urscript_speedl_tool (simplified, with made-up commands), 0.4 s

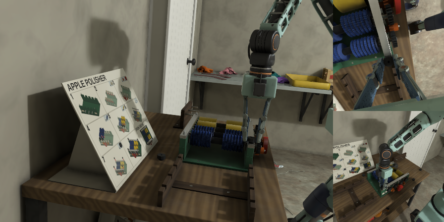R 283 284 950, 0 100 -1, 98 0 -21, 26. Base. Camera 400, 2 23 97, 100 -7 0

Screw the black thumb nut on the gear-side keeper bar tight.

speedl(in_tool([0.001, -0.001, 0.000, 0.00, 0.00, 2.15]), a=5)
rq_move(221)
set_base([0.000, 0.000, 0.000])
